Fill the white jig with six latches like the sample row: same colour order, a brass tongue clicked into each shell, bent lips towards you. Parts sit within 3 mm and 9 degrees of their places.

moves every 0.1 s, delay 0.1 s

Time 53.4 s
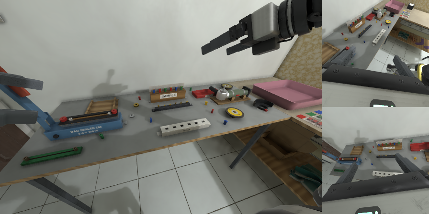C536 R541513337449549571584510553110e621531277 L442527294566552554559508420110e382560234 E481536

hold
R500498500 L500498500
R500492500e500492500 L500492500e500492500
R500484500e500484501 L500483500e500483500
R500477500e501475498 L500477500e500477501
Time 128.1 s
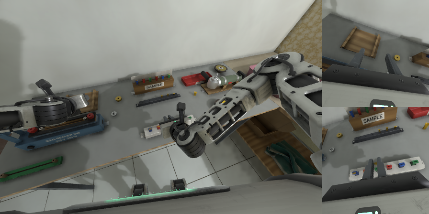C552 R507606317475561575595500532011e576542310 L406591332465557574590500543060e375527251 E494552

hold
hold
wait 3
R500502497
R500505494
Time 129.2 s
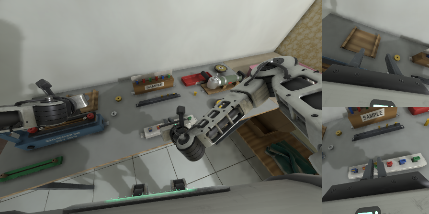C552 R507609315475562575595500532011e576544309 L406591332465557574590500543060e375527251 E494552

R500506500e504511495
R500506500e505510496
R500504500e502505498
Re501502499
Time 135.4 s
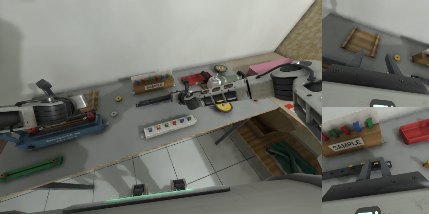C552 R520618371474554580595500531026e587544305 L406592332465557574590500543060e375527252 E494552

R500501500
hold
R500499500
R500494499
R501488497
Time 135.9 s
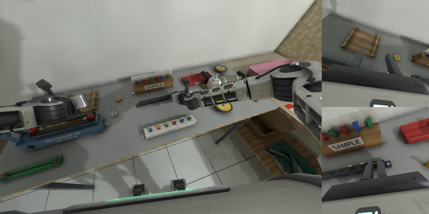C552 R520618371474554580595500531011e587544305 L406592332465557574590500543060e375527252 E494552

R504479489
R508473479499500499500
R514477462498500499500
R519485447497500499500
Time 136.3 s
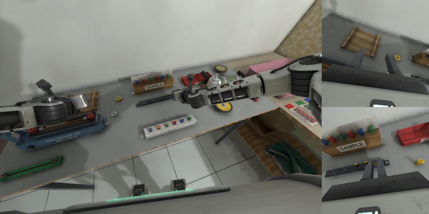C552 R523609364474555580595500531011e592538304 L406592332465557574590500543060e375527252 E494552

R522491439496500499500e536499473
R522493439496500499500
R520497445497500499500e530506470
R517500454498500499500e524509472
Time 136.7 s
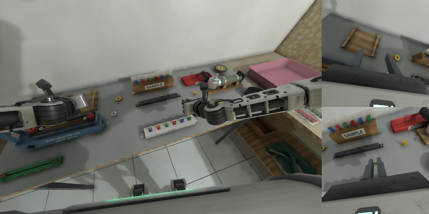C552 R532605339475559576595500531011e607536293 L406592332465557574590500543060e375527252 E494552

R512503468498500499500e516507480
R507505481
R504506491
R501506496
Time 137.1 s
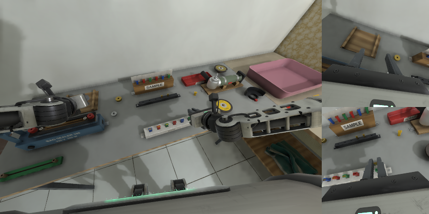C552 R537606327475561575595500531011e614539284 L406592332465557574590500543060e375527252 E494552

R500504499
hold
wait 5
R500502497
R501504494
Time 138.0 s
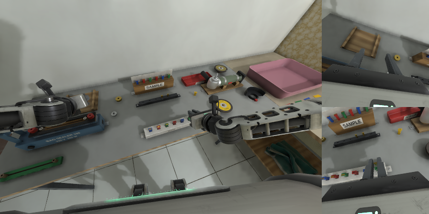C552 R537607326475561575595500531011e614540284 L406592332465557574590500543060e375527252 E494552

R501504495
R501504497
R500504499
R500505500
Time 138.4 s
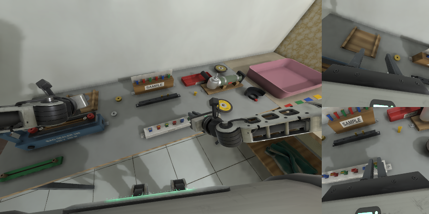C552 R537609324475561575595500531011e614541284 L406592332465557574590500543060e375527252 E494552

R500506500
R500506500
R500504500e501504498
hold
